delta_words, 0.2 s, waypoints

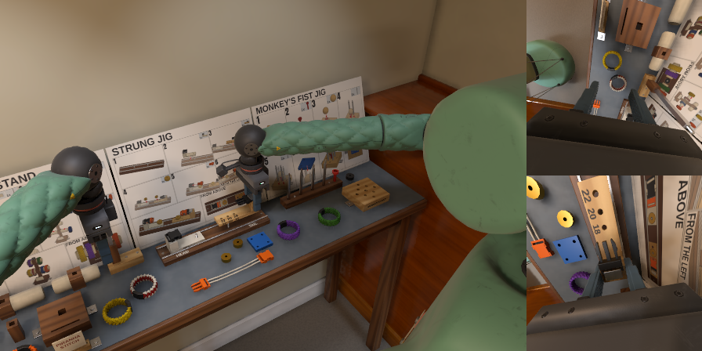R -43 800 978, 0 100 0, -51 0 86, 35. L -355 668 665, 0 100 0, -51 0 86, 54. Camera 871, -1 58 81, 100 2 0

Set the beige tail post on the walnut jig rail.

R down 1 tipaway 0 close 11 L right 0
